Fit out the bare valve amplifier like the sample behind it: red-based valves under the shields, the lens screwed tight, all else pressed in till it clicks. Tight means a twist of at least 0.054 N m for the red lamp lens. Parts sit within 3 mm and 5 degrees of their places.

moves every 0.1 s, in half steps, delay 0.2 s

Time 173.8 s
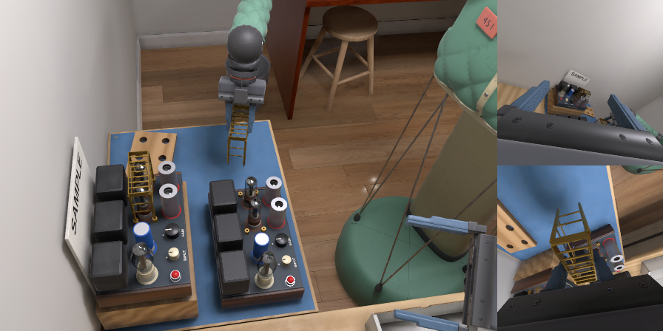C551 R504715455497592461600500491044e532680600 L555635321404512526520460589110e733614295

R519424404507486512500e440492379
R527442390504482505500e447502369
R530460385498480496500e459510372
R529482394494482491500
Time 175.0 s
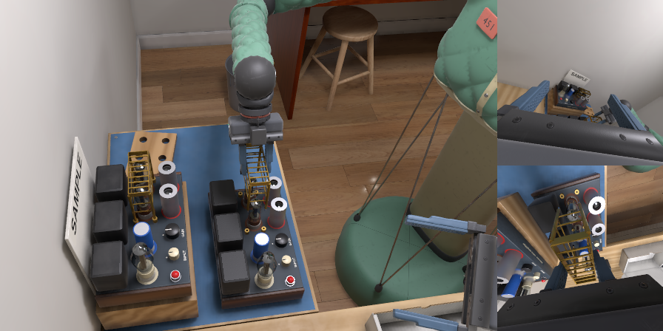C551 R513707412506592461599500515044e517685557 L555635321404512526520460589110e733614295

hold
R501496503
hold
hold
hold
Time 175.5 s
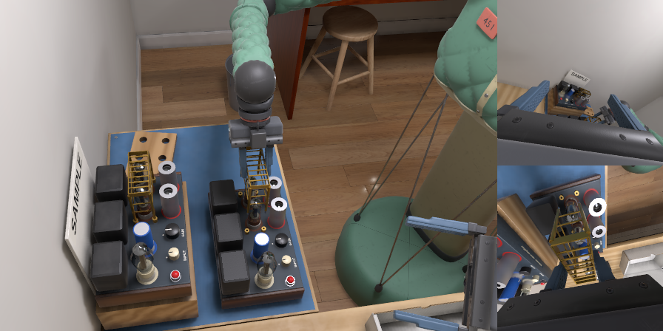C551 R513708412506592461599500515044e517686557 L555635321404512526520460589110e733614295

hold
R502510504
R502524504500498500500
R502546504
R501556503
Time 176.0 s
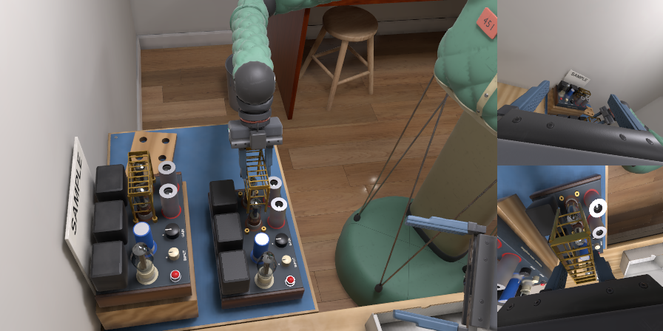C551 R513710413506592461599500515044e517686557 L555635321404512526520460589110e733614295

R499560504
R501552503
R502536504
R501518503
